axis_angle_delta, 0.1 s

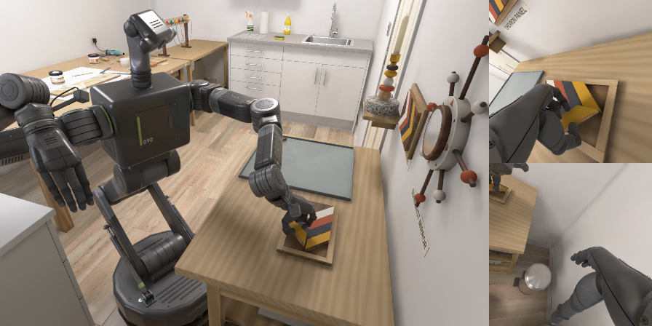R 333 -341 257, 0 0 -100, 100 0 0, 96, tips 15 -12 123, 21 106 124, 4 106 125, -13 107 122, -28 104 102. L 630 110 38, 3 -1 -100, -33 -95 -1, 13, tips 17 -27 107, 17 -65 108, 7 -45 63, -10 -42 56, -22 -42 51. Base. Camera 964 -464 663, -59 61 -53, 71 71 2

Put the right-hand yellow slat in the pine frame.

right position: 0.0 0.0 0.0
left position: -0.1 0.0 -0.6; rotation: -0.93 0.04 -0.36 0.7; gripper: 0.0; thumb: 0.0 -0.3 -0.2; index: 0.1 0.6 -0.2; middle: 0.0 0.0 0.0; ring: 0.0 0.0 0.0; little: 0.0 0.0 0.0
base: 0.0 0.0 0.0
